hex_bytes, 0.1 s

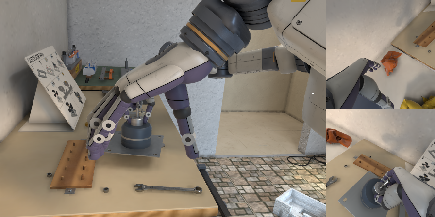R -57 291 786, 3 98 -22, -99 0 -13, 16, tips 14 28 123, 15 73 125, 7 45 63, -10 42 56, -22 41 51. L -11 156 324, 0 100 0, 100 0 -4, 96, tips 15 12 123, 21 -106 124, 4 -106 125, -13 -107 122, -28 -104 102. Base. Camera 414, 2 31 95, 100 -6 0

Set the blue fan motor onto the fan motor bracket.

73382876E8098017CBFB8800800800800800800800800800800800800800800800800800800800800800000800800800800800800800800800800800800800800800800800800
